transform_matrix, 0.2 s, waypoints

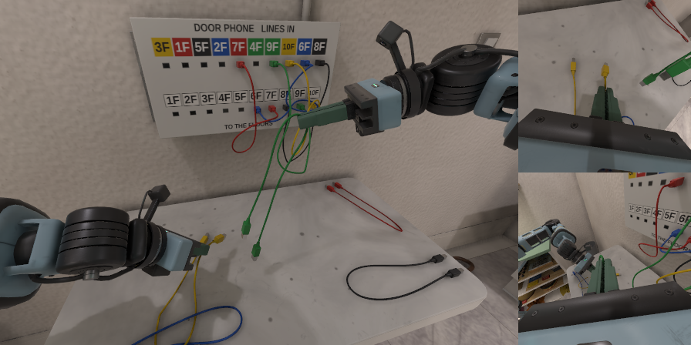R 592 -61 1098, 10 95 -30, 99 -10 2, 3. L 542 135 837, 55 -40 -73, -45 -88 14, 2. Base. Head 2 31. Camera 241 3 1207, 86 3 -51, 3 -100 0
right matrix: 0.010 0.995 0.100 0.592 0.304 -0.098 0.947 -0.061 0.952 0.021 -0.304 1.098; gripper: 0.003
left matrix: 0.698 -0.454 0.553 0.542 -0.252 -0.879 -0.404 0.135 0.670 0.142 -0.729 0.837; gripper: 0.002
base: 0.000 0.000 0.000
head: 0.035 0.540

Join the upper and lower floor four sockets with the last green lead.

right matrix: 0.022 0.986 0.168 0.610 0.303 -0.167 0.938 -0.083 0.953 0.030 -0.302 1.095; gripper: 0.000
left matrix: 0.740 -0.387 0.549 0.557 -0.258 -0.918 -0.300 0.124 0.621 0.081 -0.780 0.821; gripper: 0.000
